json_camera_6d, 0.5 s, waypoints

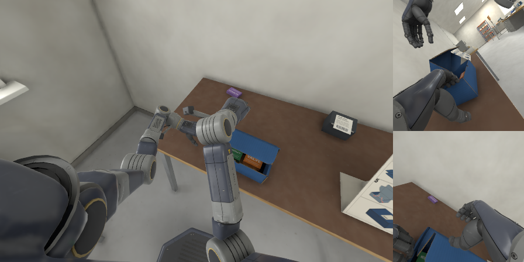R 128 -53 592, 22 26 94, 46 -88 13, 50, tips 15 14 125, 21 79 125, 4 80 125, -13 80 121, -27 82 109. L 34 60 763, 54 66 52, -77 12 63, 80, tips 15 1 124, 21 -94 126, 4 -95 125, -13 -95 121, -28 -96 107. Base. Camera 1481, 0 -62 -78
{"right": {"position": [0.128, -0.053, 0.592], "rotation": [-0.857, -0.405, 0.319, 0.464, -0.876, 0.135], "gripper": 0.050, "thumb": [0.015, 0.014, 0.125], "index": [0.021, 0.079, 0.125], "middle": [0.004, 0.080, 0.125], "ring": [-0.013, 0.080, 0.121], "little": [-0.027, 0.082, 0.109]}, "left": {"position": [0.034, 0.060, 0.763], "rotation": [-0.355, 0.740, -0.571, -0.766, 0.120, 0.632], "gripper": 0.080, "thumb": [0.015, 0.001, 0.124], "index": [0.021, -0.094, 0.126], "middle": [0.004, -0.095, 0.125], "ring": [-0.013, -0.095, 0.121], "little": [-0.028, -0.096, 0.107]}, "base": [0.000, 0.000, 0.000]}

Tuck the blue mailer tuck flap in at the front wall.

{"right": {"position": [0.122, -0.021, 0.616], "rotation": [-0.855, -0.408, 0.321, 0.469, -0.872, 0.140], "gripper": 0.050, "thumb": [0.015, 0.015, 0.125], "index": [0.021, 0.080, 0.125], "middle": [0.004, 0.080, 0.125], "ring": [-0.012, 0.080, 0.121], "little": [-0.027, 0.082, 0.109]}, "left": {"position": [0.035, 0.069, 0.772], "rotation": [-0.351, 0.732, -0.584, -0.795, 0.098, 0.599], "gripper": 0.065, "thumb": [0.015, 0.001, 0.124], "index": [0.020, -0.091, 0.126], "middle": [0.005, -0.073, 0.123], "ring": [-0.013, -0.095, 0.122], "little": [-0.028, -0.096, 0.107]}, "base": [0.000, 0.000, 0.000]}
